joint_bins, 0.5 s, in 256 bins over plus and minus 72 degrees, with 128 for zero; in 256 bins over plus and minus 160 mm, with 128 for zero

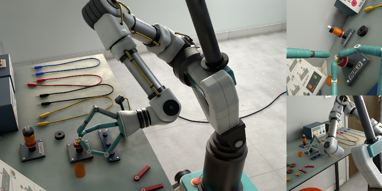R joints 151 -6 -108 129 -131 110 137, 604 68 58, 99 -4 -12, -12 3 -99, 23, tips 0 -18 167, 15 9 167, -15 9 167. Torso joints 94. Camera 668 879 766, -27 -77 -57, -94 33 0

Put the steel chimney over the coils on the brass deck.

129 144 142 123 145 112 112 44 128 124 128 132 130 128 125 131 128 128
